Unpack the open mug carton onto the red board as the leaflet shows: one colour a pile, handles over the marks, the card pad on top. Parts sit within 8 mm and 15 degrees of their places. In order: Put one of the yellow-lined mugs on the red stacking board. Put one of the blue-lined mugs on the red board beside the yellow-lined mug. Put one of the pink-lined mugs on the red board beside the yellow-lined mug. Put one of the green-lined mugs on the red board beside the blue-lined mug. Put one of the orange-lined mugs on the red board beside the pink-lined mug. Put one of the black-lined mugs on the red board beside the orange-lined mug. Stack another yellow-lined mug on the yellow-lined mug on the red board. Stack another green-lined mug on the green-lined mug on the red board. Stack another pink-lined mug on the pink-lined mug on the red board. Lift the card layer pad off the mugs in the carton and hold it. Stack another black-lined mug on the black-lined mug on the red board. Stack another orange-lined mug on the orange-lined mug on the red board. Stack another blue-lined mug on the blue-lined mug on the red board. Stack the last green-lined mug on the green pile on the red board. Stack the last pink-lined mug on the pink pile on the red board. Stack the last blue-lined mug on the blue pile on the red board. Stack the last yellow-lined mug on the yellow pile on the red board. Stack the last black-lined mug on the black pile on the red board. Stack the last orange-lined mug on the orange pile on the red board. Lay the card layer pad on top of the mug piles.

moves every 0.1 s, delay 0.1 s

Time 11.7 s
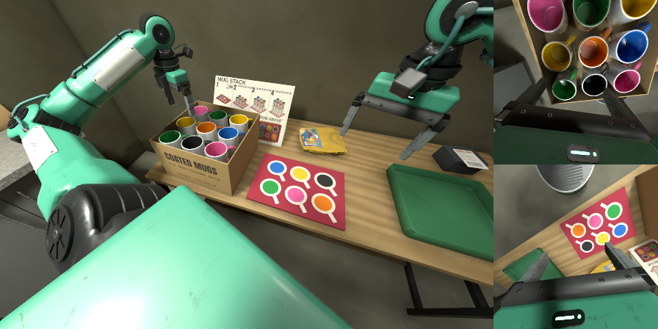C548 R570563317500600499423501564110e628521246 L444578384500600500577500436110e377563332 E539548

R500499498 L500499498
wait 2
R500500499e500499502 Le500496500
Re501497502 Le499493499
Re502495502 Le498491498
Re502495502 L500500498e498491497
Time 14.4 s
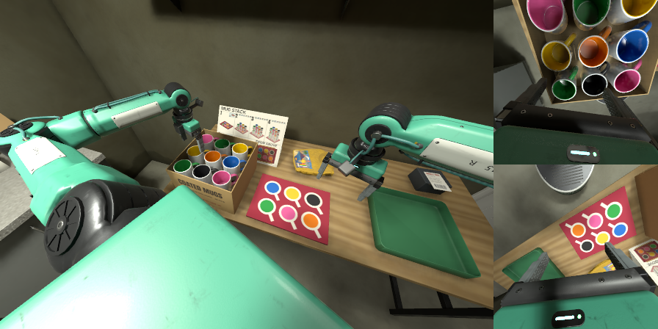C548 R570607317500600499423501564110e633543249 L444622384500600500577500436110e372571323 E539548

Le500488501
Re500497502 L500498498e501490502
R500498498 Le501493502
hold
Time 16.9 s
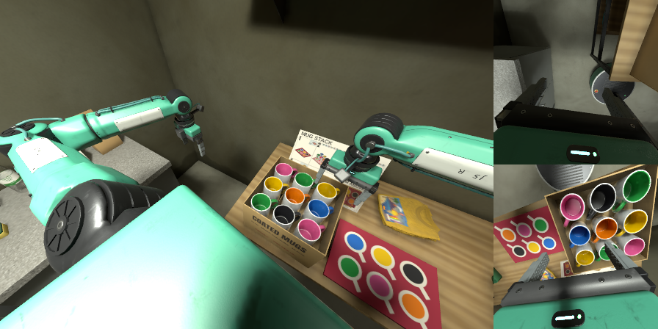C548 R571611316500600499423501564110e636545246 L444627383500600500577500436110e375570322 E539548

B499542518
B500534515
B500526512
B500518508
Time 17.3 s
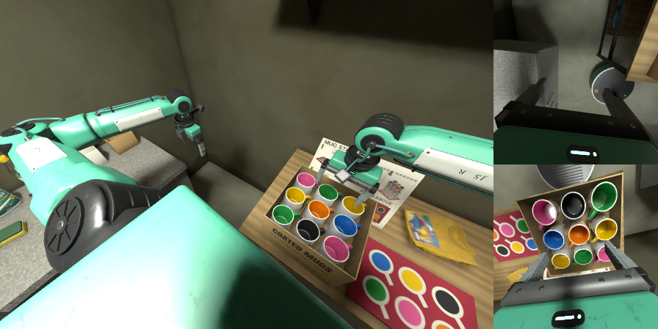C548 R571611316500600499423501564110e636545247 L444627383500600500577500436110e374570322 E539548

B500509504
hold
hold
hold
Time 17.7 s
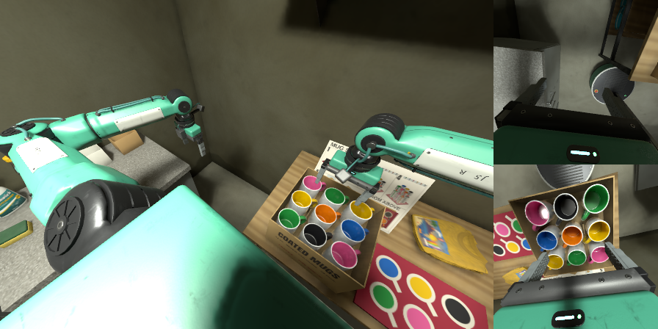C548 R571611316500600499423501564110e634545249 L444626383500600500577500436110e372570323 E539548

hold
hold
hold
hold
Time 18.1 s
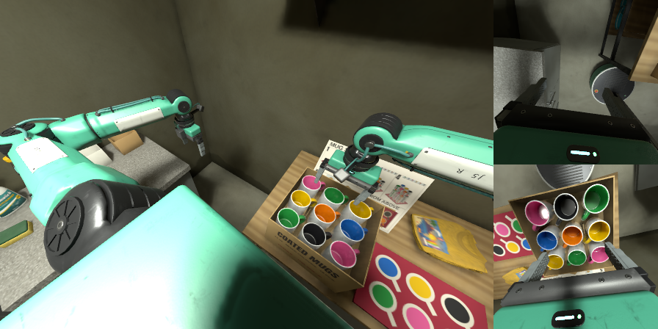C548 R570611317500600499423501564110e633545250 L444627384500600500577500436110e372570323 E539548

hold
E496500
E479500
R499499499 E451500
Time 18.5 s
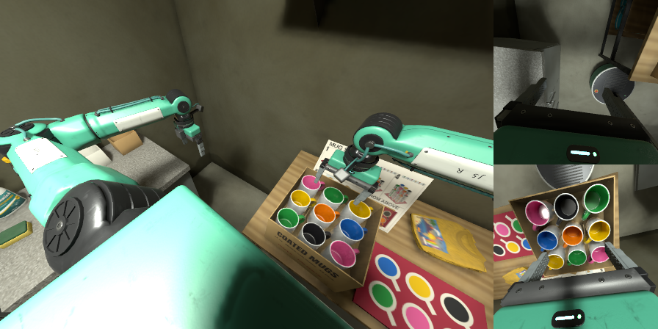C548 R569611317500600499422501563110e633545251 L442626383500600500577500437110e371570322 E539548

E417500
E386500
E365500
E356499
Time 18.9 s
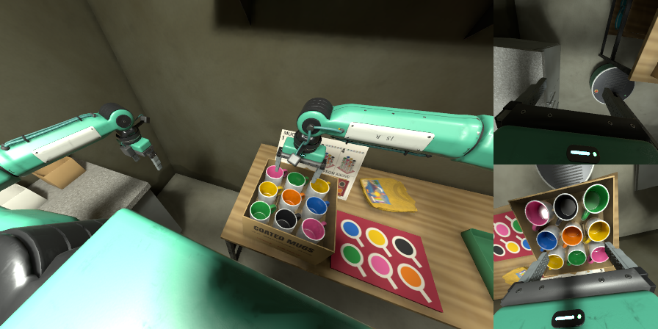C548 R534611335501600499405501532110e617545295 L393626353500600500595500467110e347570271 E519548

E361499
E380500
E409500
L501499499 E445500
